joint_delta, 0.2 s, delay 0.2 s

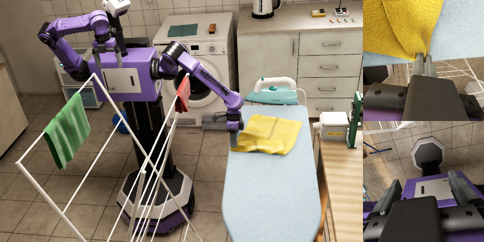R joints 157 13 81 88 18 -124 119, 283 30 1279, 0 0 -100, 0 -100 0, 94. L joints 135 15 -55 101 77 -56 4, 394 596 910, 28 -2 -96, 96 -9 28, 4. Torso joints 726. Camera 1804 747 2028, -80 -22 -56, -18 98 -12

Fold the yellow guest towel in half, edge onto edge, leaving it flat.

R499499500499500500500500 L505514528491525530499496
